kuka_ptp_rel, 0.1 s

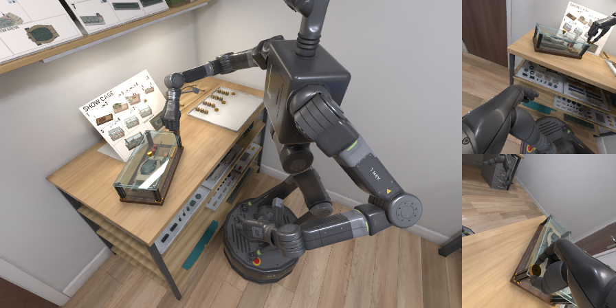R joints 50 49 -58 95 92 -62 -46, 451 -179 129, 2 3 -100, 21 98 4, 11, tips 15 28 125, 17 63 126, 7 45 69, -10 41 63, -21 41 56. L joints -51 27 27 123 86 -63 -6, 153 258 55, -21 -72 -66, -97 9 21, 96, tips 15 12 123, 21 -106 124, 4 -106 125, -13 -107 122, -28 -104 102. Torso joints 396. Base. Camera 286 685 804, -8 -71 -70, -99 10 1

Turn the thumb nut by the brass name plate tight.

R: GRIP(12.0)
R: SET_thumb({thumb_x -1.6, thumb_y -11.0, thumb_z 2.0})
R: SET_index({index_x -1.8, index_y 10.6, index_z 2.0})
